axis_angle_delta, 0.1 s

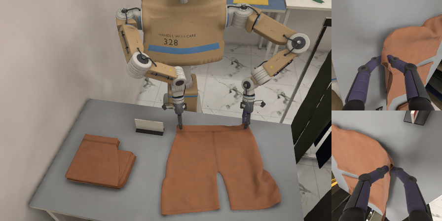R 344 -20 89, 39 8 -92, -92 1 -39, 0, tips 0 -2 146, 0 11 148. L 346 321 90, 40 -2 -92, 92 1 40, 0, tips 0 6 146, 0 -9 148. Base. Camera 1207 -50 1177, -67 -3 -74, -1 100 -4

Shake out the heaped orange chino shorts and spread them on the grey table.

right position: -3.3 -0.1 -3.0; rotation: -0.25 0.97 0.00 4.2; thumb: 0.0 2.8 -1.8; index: 0.0 -4.3 -2.9
left position: -3.4 0.1 -3.0; rotation: 0.01 1.00 0.00 4.1; gripper: 0.1; thumb: 0.0 -2.7 -1.7; index: 0.0 4.3 -3.1
base: 0.0 0.0 0.0
